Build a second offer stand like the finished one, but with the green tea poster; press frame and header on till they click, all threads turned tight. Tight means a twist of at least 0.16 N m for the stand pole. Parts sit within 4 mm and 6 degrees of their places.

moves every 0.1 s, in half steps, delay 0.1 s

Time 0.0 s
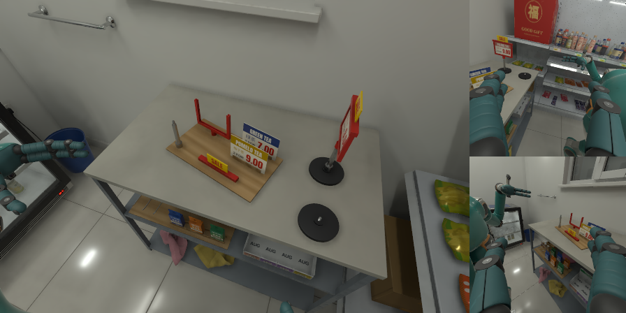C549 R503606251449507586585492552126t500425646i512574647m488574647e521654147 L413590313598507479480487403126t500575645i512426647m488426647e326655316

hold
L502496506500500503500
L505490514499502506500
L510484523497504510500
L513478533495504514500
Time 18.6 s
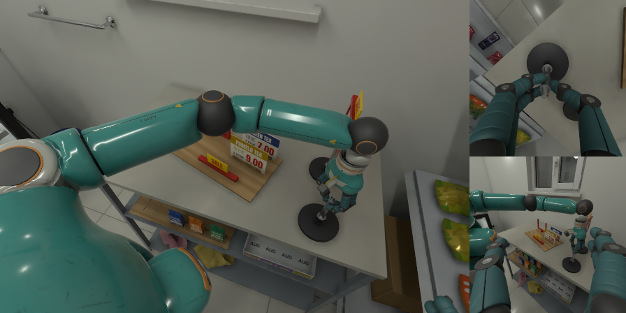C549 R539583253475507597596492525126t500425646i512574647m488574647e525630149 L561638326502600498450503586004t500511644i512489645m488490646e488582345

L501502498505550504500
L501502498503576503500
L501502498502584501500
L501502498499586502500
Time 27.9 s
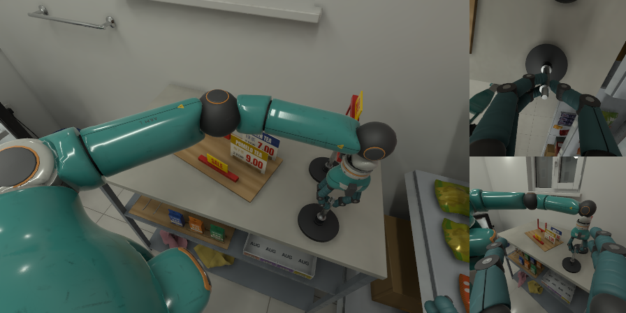C549 R539583253475507597596492525126t500425646i512574647m488574647e525630149 L563639325501600500595499470003t500510644i512491645m488489646e490579342

L497504495499608502500
L495504496499608502500
L494504498500610503500
L494504498500610503500
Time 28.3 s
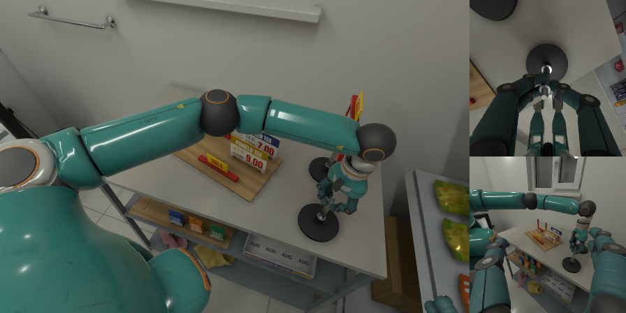C549 R539583252475507597596492525126t500425646i512574647m488574647e525630149 L562639325501600500542499409003t500510644i512491645m488488646e489579342

L496504499500608503500
L494504500500608503500
L494504500499610504500
L496504502499610504500
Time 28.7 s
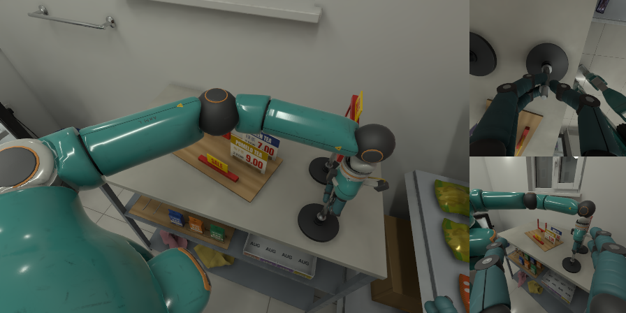C549 R539583252475507597596492525126t500425646i512574647m488574647e525630149 L561639324501600500452501412003t500510644i512491645m488488646e489579343

L497504503499608502500
L497504503499608502500
L497504503500610503500
L499504504500602503500
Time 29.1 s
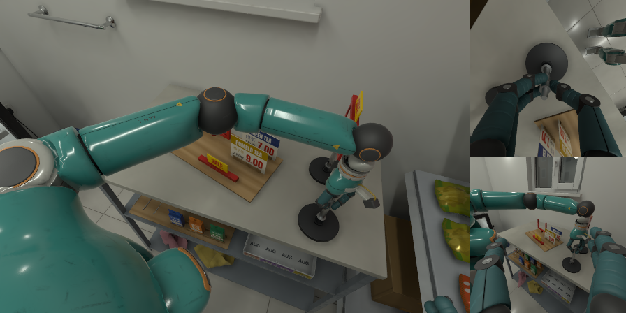C549 R539583252475507597596492525126t500425646i512574647m488574647e525630149 L561639325501600500406501465003t500510644i512492645m488488646e488579344

L500502503500564503500
hold
hold
hold
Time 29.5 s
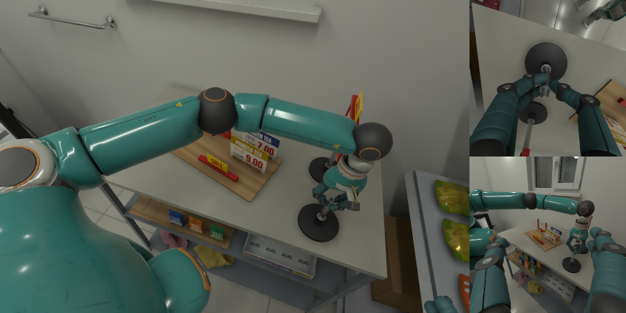C549 R539583252475507597596492525126t500425646i512574647m488574647e525630149 L561639325500600500401500514003t500510644i512492645m488488646e488579344

L500502500500498500500t500491496i500506498m500508497
L500502500500488500500t500501500i500501500m500501500
L501502498500454500500t500501500i500499500m500499500
L500502497501418498500t500502500i500497500m500497500
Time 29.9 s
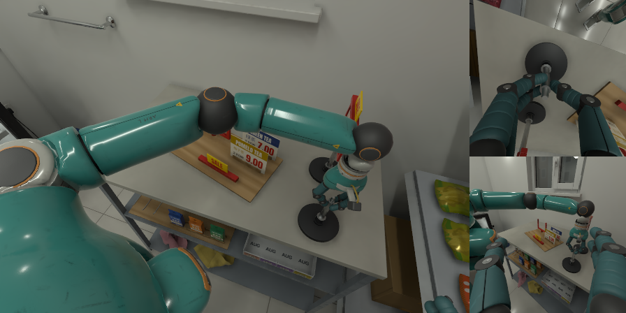C549 R539583252475507597596492525126t500425646i512574647m488574647e525630149 L561639325500600500400500498006t500512645i512492645m488487646e489579343

L500502497500400497500t500503500i500495500m500497500
L500502500500398497500m500498500
L500500500500398500500i500496500m500499499e503508497
L501500498500398500500i500497500
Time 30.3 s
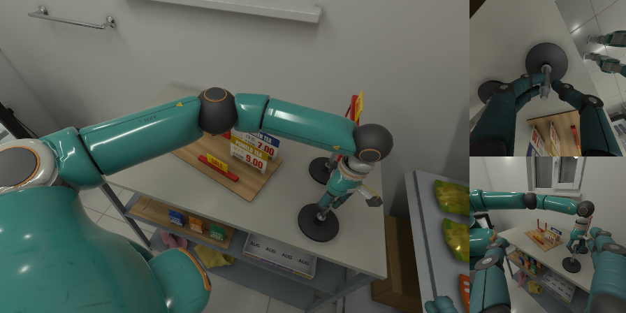C549 R539583252475507597596492525126t500425646i512574647m488574647e525630149 L561639325501600500422501437012t500515645i512487645m488484646e488579344

L503500497500396497500i500498500m500501500
L504498498500398497500m500501500
L503500500501398498500
L503500500501398498500t500501500i500499500
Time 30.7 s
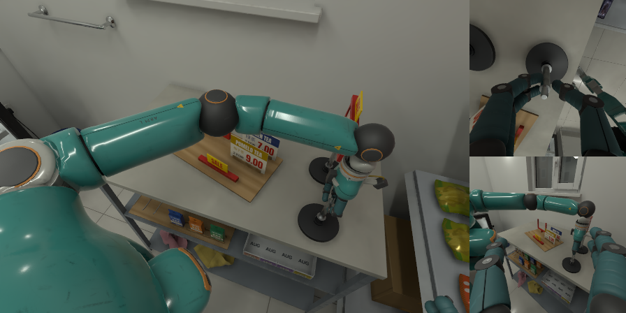C549 R539582253475507597596492525126t500425646i512574647m488574647e526630149 L561639324500600500499500400013t500515645i512485646m488484646e489580343

L503500500501398498500m500499500
L503500500500398497500t500501500
L503500503500398497500t500502500
L502500504501396498500
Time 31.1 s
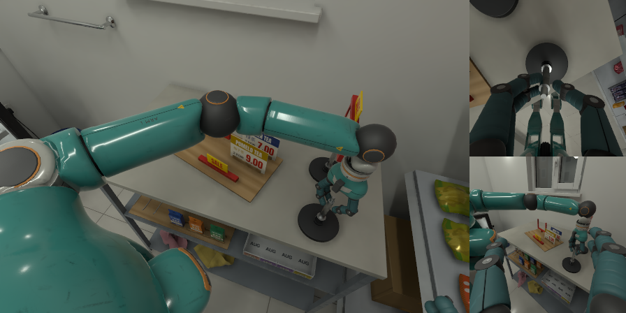C549 R539583252475507597596492525126t500425646i512574647m488574647e526630149 L562639324501600500562500422015t500516645i512484646m488484646e489580342

L502500501500396500500i500499501
L502500501500398497500m500499501
L500500503500398497500t500501501i500499501
L499502504501398498500
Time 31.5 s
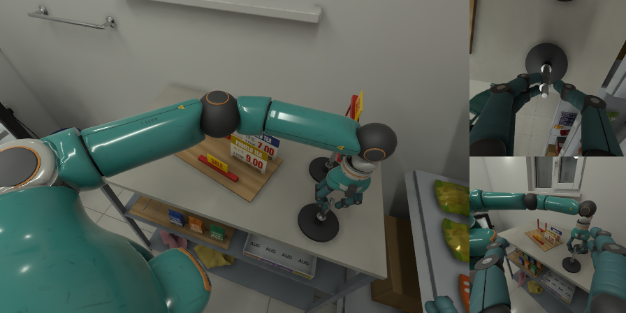C549 R539583252475507597596492525126t500425646i512574647m488574647e526630149 L562639325501600500599499488018t500518645i512483646m488483646e490580342

L499502504500398500500
L499500502500398497500
L499500502500398497500
L499500502501398498500
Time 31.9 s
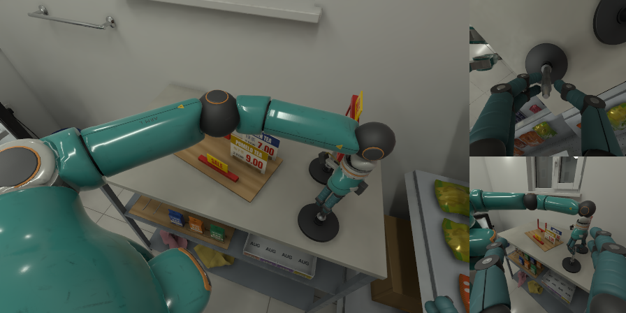C549 R539583252475507597596492525126t500425646i512574647m488574647e526630149 L562639326501600500573499569019t500518646i512483647m488482647e489580343

L499500502500398500500
L497500500498398499500
L497500500500398497500
L497500500501398498500
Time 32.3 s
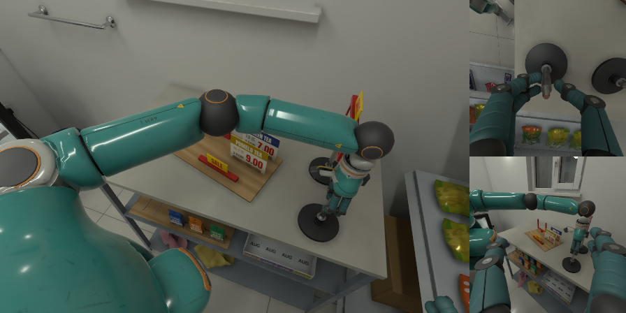C549 R539583252475507597596492525126t500425646i512574647m488574647e526630149 L562639326501600500513500599019t500518646i512483647m488482647e489580343

L497500500501398498500
L497500497501398498500
L497500497500398497500
L498500499498404499500
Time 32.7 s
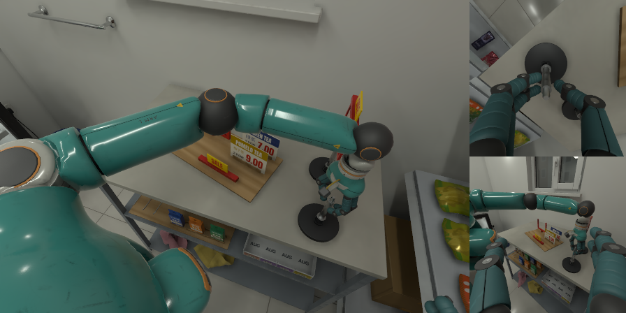C549 R539583252475507597596492525126t500425646i512574647m488574647e526630149 L561639326501600500440500580019t500518646i512483647m488482647e489579343

L499500502500440500500
L500500500500478500500
hold
hold
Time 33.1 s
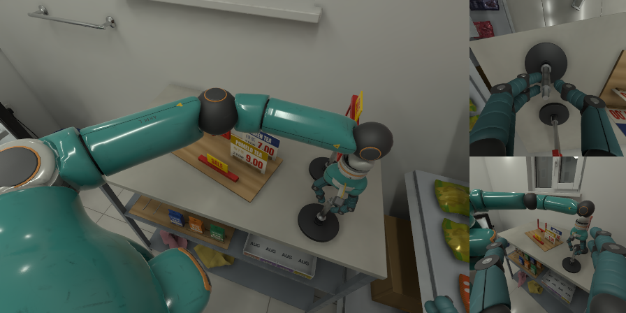C549 R539583252475507597596492525126t500425646i512574647m488574647e526630149 L561639326500600500415500553019t500518646i512483647m488482647e489579344

Lt500495500i500504500m500505500
L500498500500502500500t500494500i500505500m500506500
L500498500500504500500t500494500i500505500m500506500
L500498500500504500500t500498500m500502500
L500500500500508500500t500494497i500504498m500505498
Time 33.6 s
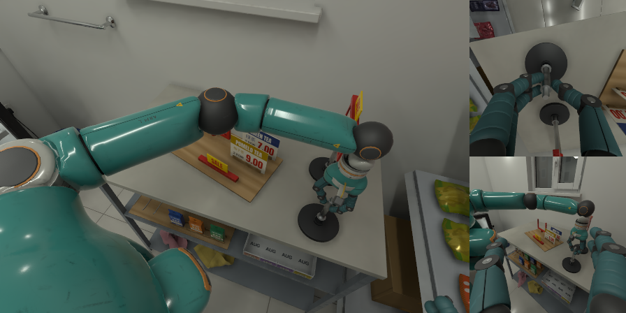C549 R539583252475507597596492525126t500425646i512574647m488574647e526630149 L561639326500600500416500554010t500514646i512487647m488487647e489579344

L500500500500518500500t500489495i500507497m500509496
L500500500500554500500t500491496m500508497
L502500501499590502500t500490495i500506497m500509496
L503500503500604503500t500488494i500507497m500510496
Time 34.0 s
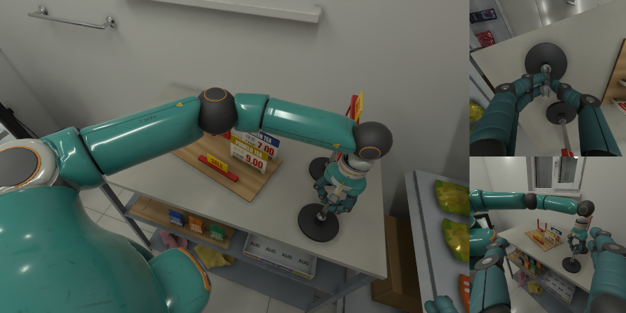C549 R539583253475507597596492525126t500425646i512574647m488574647e526630149 L561639326501600500429501570006t500511645i512490646m488488646e488579344

L503502500500608503500t500487494i500508497m500511495
L503502500499610502500t500487494m500512495
L504502498499610502500i500508497
L504502498500608500500
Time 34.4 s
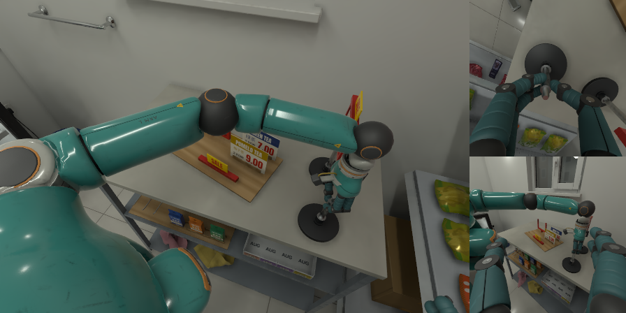C549 R539582252475507597596492525126t500425646i512574647m488574647e526630149 L561639326500600500502500600004t500511645i512490645m488489646e489579343

L503502497502608501500t500486493i500509497
L503502497500610503500t500484492i500510496m500513494
L502502494500610503500t500482490i500511495m500515493
L502502494499610502500t500481490i500512495
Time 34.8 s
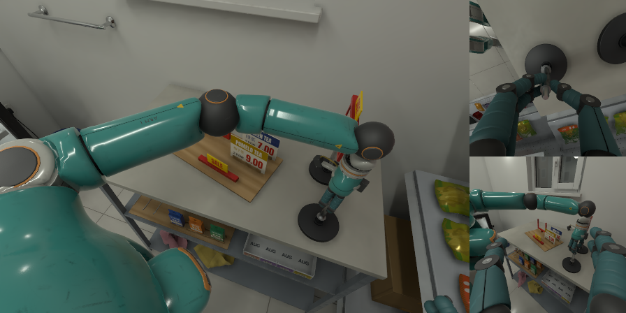C549 R539583253475507597596492525126t500425646i512574647m488574647e526630149 L562639326500600500575500566004t500511644i512491645m488489646e489579342

L500502494499610502500i500511495
L500502494499608502500t500482491
L500502494500608503500
L498502493500610503500
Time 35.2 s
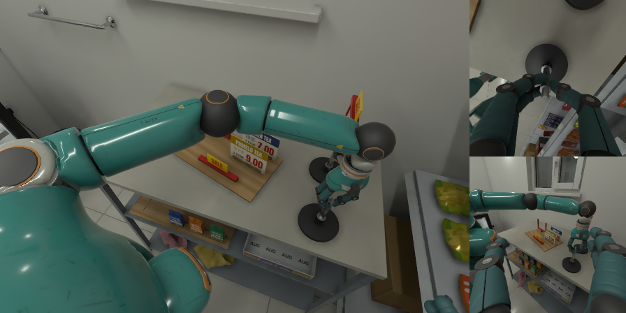C549 R539583253475507597596492525126t500425646i512574647m488574647e526630149 L563639325501600500599499490003t500510644i512491645m488489646e490579342

L497502495499610502500
L495502496499608502500
L495502496499608502500
L495502496500610503500
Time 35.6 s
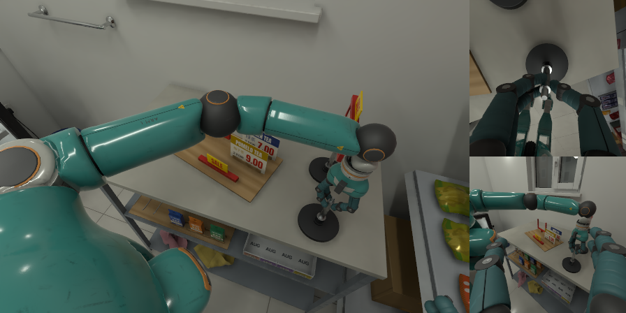C549 R539583253475507597596492525126t500425646i512574647m488574647e526630149 L562639325500600500560499420003t500510644i512491645m488489646e490579342

L494502498500610503500
L494502500499610502500
L494502500499608502500
L494502500500608503500
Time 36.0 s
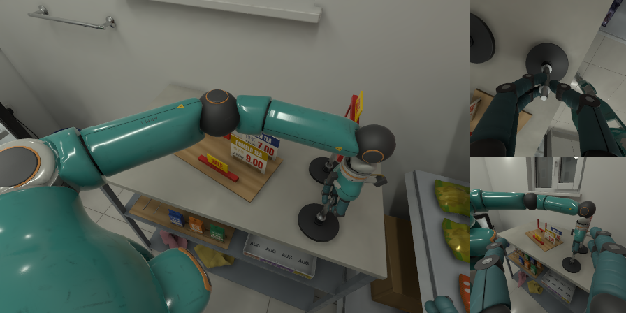C549 R539583252475507597596492525126t500425646i512574647m488574647e526630149 L562639324501600500481500402003t500510644i512491645m488488646e489579343

L496502502500610503500
L497502503499610502500
L497502503499608502500
L499502504500608503500
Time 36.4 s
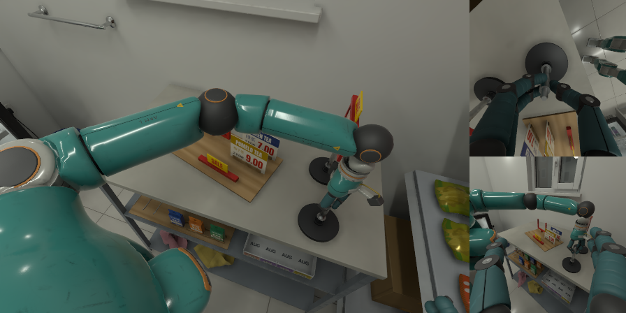C549 R539583252475507597596492525126t500425646i512574647m488574647e526630149 L561639325501600500415500447003t500510644i512491645m488488646e489579344

L500502503500602503500
L500502503499564502500
L500502500500522500500
L500502500m500517493
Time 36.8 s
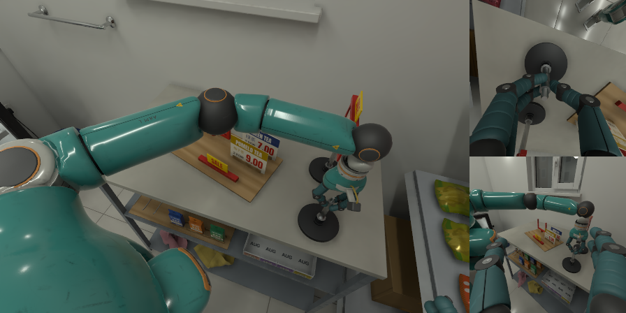C549 R539583252475507597596492525126t500425646i512574647m488574647e526630149 L561639325500600500401500513003t500510644i512491645m488488646e488579344

hold
Lt500487494i500508497m500513495
L500500500500496500500t500495498i500503499m500504498
L500500500500488500500t500501500i500499500m500499500
L501500498500454500500t500502500i500498500m500498500
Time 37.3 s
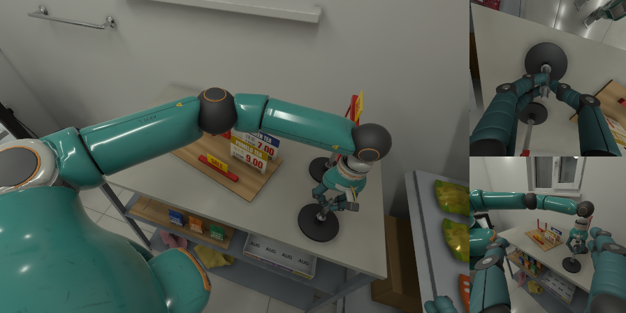C549 R539583252475507597596492525126t500425646i512574647m488574647e526630149 L561639325501600500401501514004t500510644i512491645m488488646e488579344

L501500498500416500500t500503500i500497500m500497500
L501500498501400498500t500503500i500496500m500497500
L501500498501398498500i500496500
L501500498500398497500i500497500
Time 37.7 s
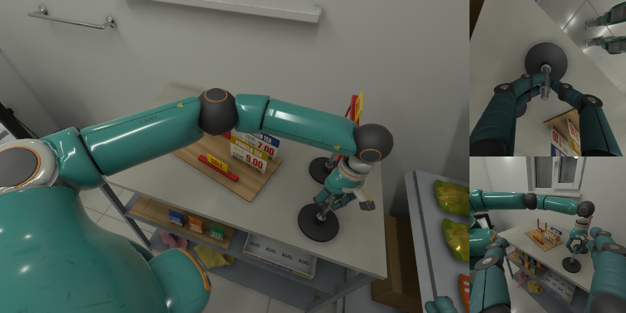C549 R539583252475507597596492525126t500425646i512574647m488574647e526630149 L561639325500600500408500462010t500513645i512488645m488484646e489579343

L501500498500398497500i500498500m500501500
L501500498501398498500
L503500500501396498500
L504500498500396497500
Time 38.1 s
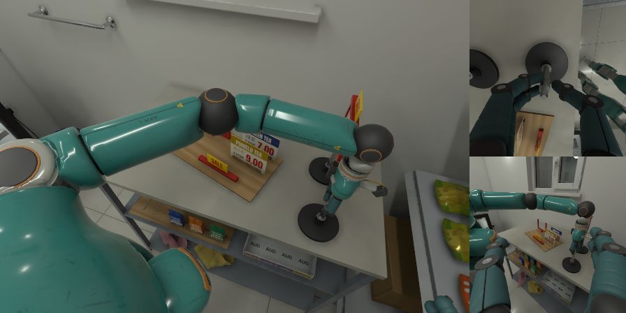C549 R539582253475507597596492525126t500425646i512574647m488574647e526630149 L561639324500600500461500408013t500515645i512485645m488484646e489579343

L503500500500398497500i500501500
L503500500501398498500e501508496
L503500500501398498500
L502502501500398497500t500501500
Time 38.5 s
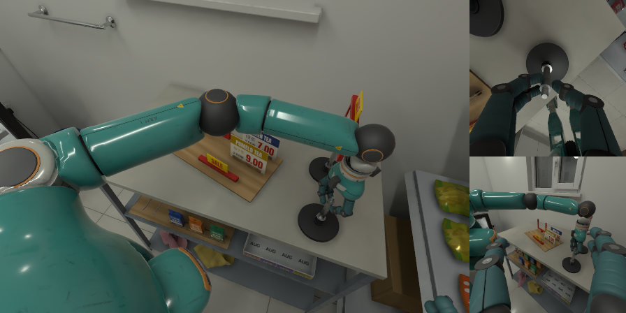C549 R539582253475507597596492525126t500425646i512574647m488574647e526630149 L562639325501600500537500407013t500515645i512486645m488484646e489580342

L503500503500398497500
L500500503498398499500
L502500501500398500500
L500500503501398498500
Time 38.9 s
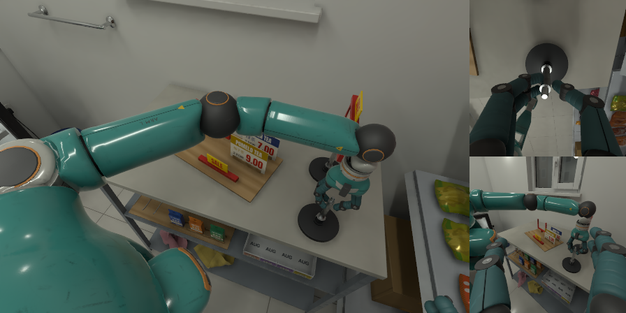C549 R539583253475507597596492525126t500425646i512574647m488574647e526630149 L562639325501600500592499460013t500516645i512486645m488484646e489580342

L500500503501398498500
L499500504500398497500
L499500502500398497500
L499500502501398498500t500501500i500499501m500499500
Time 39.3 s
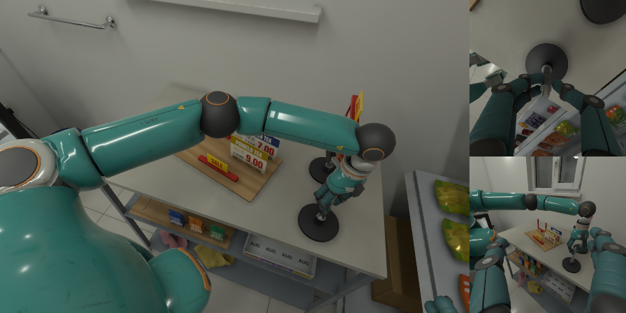C549 R539583252475507597596492525126t500425646i512574647m488574647e526630149 L562639325501600500594499535013t500516645i512486645m488484646e489580342

L499500502500396500500t500502500i500498501
L499500502498398499500t500502501i500497501m500498500
L497500503500398497500t500502501
L496500502501398498500
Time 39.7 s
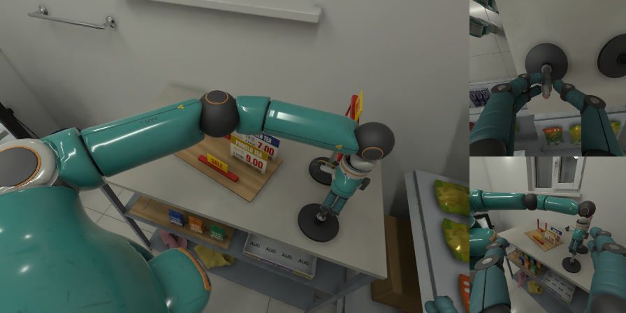C549 R539583252475507597596492525126t500425646i512574647m488574647e526630149 L562639326501600500542500591016t500517645i512484646m488484646e489580343

L497500500501398498500
L497500497501398498500
L497500497498398499500
L498500499498396499500
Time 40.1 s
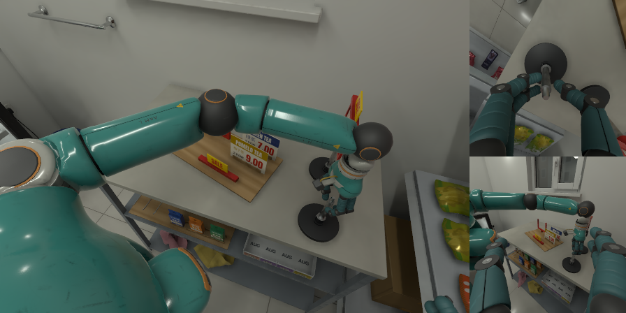C549 R539583252475507597596492525126t500425646i512574647m488574647e526630149 L561639326501600500466500594018t500518646i512483646m488483646e489580343

L498500499501404498500
L498500499501442498500
L500500500500480500500
hold
